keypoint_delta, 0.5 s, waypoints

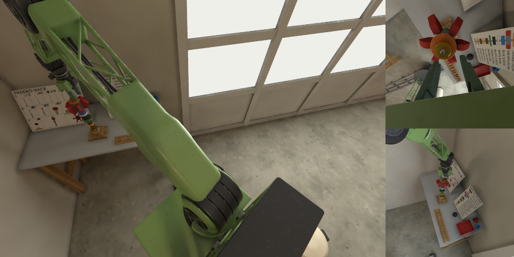R -660 709 757, 0 100 0, -4 0 100, 43. Base. Camera 1066, 0 80 60, 100 0 0

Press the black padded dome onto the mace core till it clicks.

R606568540531500503466500496 B500500500
